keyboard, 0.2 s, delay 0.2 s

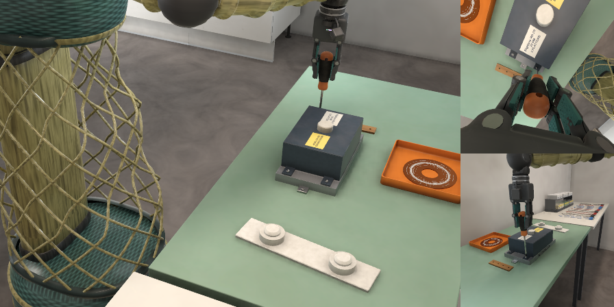R 262 691 1478, 0 100 1, -98 -1 21, 30. Camera 1701, 2 54 84, 100 -3 0

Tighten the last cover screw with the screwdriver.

> a2 r1 q22 x9
